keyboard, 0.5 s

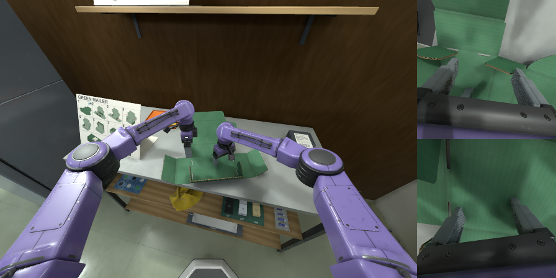R 77 606 463, 0 100 0, -89 0 -45, 81. L -97 518 474, 1 100 -9, -7 9 99, 94. Base. Head 0 44. Camera 621, 0 69 72, 100 0 0

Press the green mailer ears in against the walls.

L> d3 f10 s42 k3
